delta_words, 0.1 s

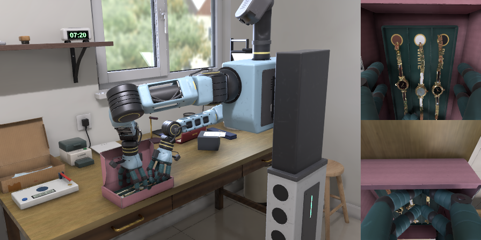R -117 557 1211, -32 90 -30, 67 -1 -74, 0, tips 18 -3 130, 19 7 130, -19 5 130, -19 -5 130. L -202 551 1157, 0 100 0, -67 0 74, 105, tips 18 60 132, 19 -61 132, -19 -60 132, -19 60 133. Base. Camera 584, -1 25 97, 100 3 0

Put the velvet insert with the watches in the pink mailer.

R down 3t500515493i500477487m500479487r500521487 L left 9 up 6 near 8 tipaway 0 open 2t500501500i500500500m500500500r500501499 B500500500
